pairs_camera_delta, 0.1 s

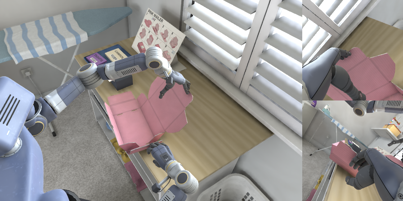R 7 246 1055, -27 25 93, -44 -89 11, 29, tips 15 25 124, 21 69 125, 4 69 125, -13 69 121, -28 71 109. L 106 -28 1103, -8 71 70, -94 18 -30, 96, tips 15 19 119, 21 -113 121, 4 -114 121, -12 -114 118, -28 -111 97. Base. Camera 1773, -1 -69 -72

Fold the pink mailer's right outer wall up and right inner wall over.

R: position x=-1 y=+0 z=+0 rotation rx=+0.1 ry=+0.0 rz=-0.1 grip=+1 thumb thumb_x=+0 thumb_y=+0 thumb_z=+0 index index_x=+0 index_y=+0 index_z=+0 middle middle_x=+0 middle_y=+0 middle_z=+0 ring ring_x=+1 ring_y=+0 ring_z=+1 little little_x=+0 little_y=+1 little_z=+0 | L: position x=-33 y=+7 z=-22 rotation rx=+0.1 ry=+0.2 rz=-0.1 thumb thumb_x=+0 thumb_y=+0 thumb_z=+0 index index_x=+0 index_y=-3 index_z=-2 ring ring_x=+0 ring_y=+0 ring_z=+0 little little_x=+0 little_y=-1 little_z=+0 | base forward=+0 left=+0 turn_left=+0.0
